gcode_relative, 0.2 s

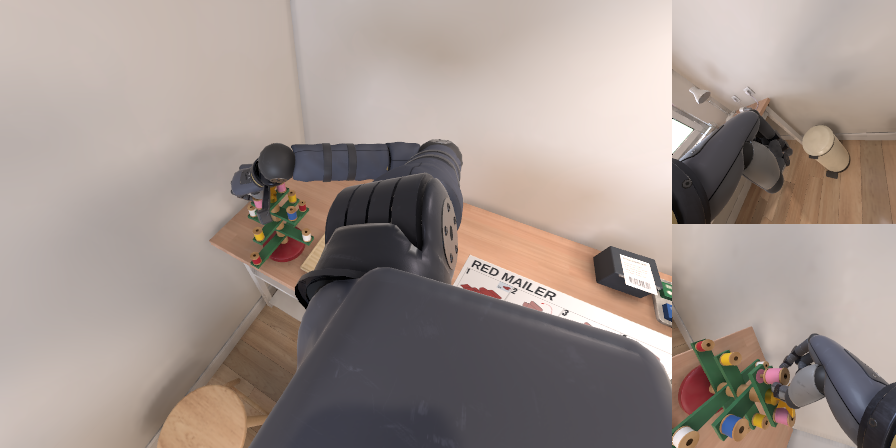R 425 -455 282, 10 -42 -90, 98 22 0, 11, tips 16 29 124, 16 64 125, 6 45 62, -10 43 56, -22 42 51. L 338 410 118, 23 12 -97, -88 -41 -26, 0, tips 21 -44 80, 18 -48 125, 6 -43 74, -10 -40 66, -22 -39 60. Base. Head -71 52. Camera 74 -71 785, 20 -58 -79, -95 -32 0

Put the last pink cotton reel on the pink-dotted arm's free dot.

T1 G91 G1 X0.1 Y-0.1 Z-5.2 A0.0 B0.0 C0.0 S0.0
